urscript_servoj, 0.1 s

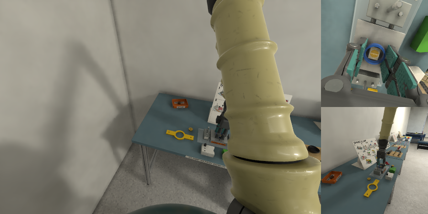R joints 135 12 -42 124 60 -25 35, 460 -579 63, 0 0 -100, -76 65 -1, 38. Torso joints 688. Base. Camera 129 -34 698, 72 -30 -63, -39 -92 0
servoj([2.3511, 0.2097, -0.7322, 2.1639, 1.0412, -0.4382, 0.6127])
rq_move(169)
set_torso([0.688])
set_base([0.000, 0.000, 0.0000])

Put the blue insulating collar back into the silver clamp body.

servoj([2.3492, 0.2147, -0.7286, 2.1623, 1.0436, -0.4331, 0.6101])
rq_move(191)
set_base([0.000, 0.000, -0.0002])
